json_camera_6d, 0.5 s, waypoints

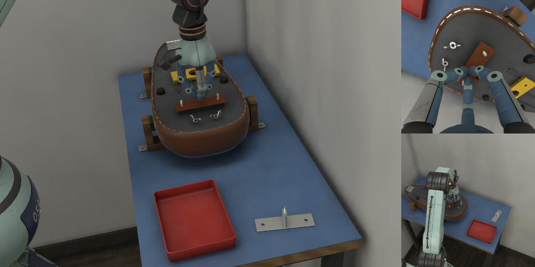R -2 -97 1207, 10 82 57, -20 -55 81, 1, tips 0 -9 146, 8 4 146, -7 4 146. Base. Camera 767, -10 -82 -57
{"arm": {"position": [-0.002, -0.097, 1.207], "rotation": [-0.975, 0.192, -0.109, -0.198, -0.545, 0.815], "gripper": 0.001, "thumb": [0.000, -0.009, 0.146], "index": [0.008, 0.004, 0.146], "middle": [-0.007, 0.004, 0.146]}, "base": [0.000, 0.000, 0.000]}

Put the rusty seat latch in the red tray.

{"arm": {"position": [-0.009, -0.107, 1.164], "rotation": [-0.994, 0.105, 0.021, -0.043, -0.568, 0.822], "gripper": 0.000, "thumb": [0.000, -0.002, 0.142], "index": [-0.004, -0.002, 0.139], "middle": [0.004, -0.002, 0.139]}, "base": [0.000, 0.000, 0.000]}
